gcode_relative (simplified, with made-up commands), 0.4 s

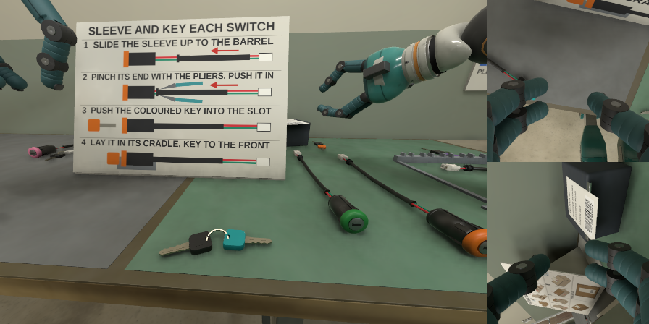R 605 -229 946, 85 42 -32, -33 -4 -94, 30, tips 0 -24 145, 12 22 147, -12 23 147. L 432 234 970, 0 0 -100, 0 -100 0, 34, tips 0 26 145, 12 -25 147, -12 -25 146. Base. Head -4 20. Camera 187 -6 944, 94 -6 -34, -7 -100 0

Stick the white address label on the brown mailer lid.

T1 G91 G1 X24.5 Y15.7 Z-46.8 A0.0 B0.0 C0.0 S30.1
T2 G91 G1 X0.0 Y0.0 Z0.0 A0.0 B0.0 C0.0 S34.1
M100 (base) 0.3 -0.2 0.0
